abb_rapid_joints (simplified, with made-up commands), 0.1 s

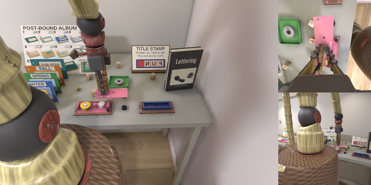R joints -10 -6 42 116 -2 28 79, 403 66 89, 1 -1 -100, -92 -39 -1, 9. Torso joints 263. Base. Camera -81 -252 567, 71 23 -66, 32 -95 2
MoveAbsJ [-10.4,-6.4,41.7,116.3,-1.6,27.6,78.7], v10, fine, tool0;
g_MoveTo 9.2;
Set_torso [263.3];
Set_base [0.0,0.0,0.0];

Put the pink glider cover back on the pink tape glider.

MoveAbsJ [-17.4,-8.6,42.5,119.5,0.7,26.0,84.6], v400, fine, tool0;
g_MoveTo 0.1;
Set_base [0.0,-0.1,0.0];
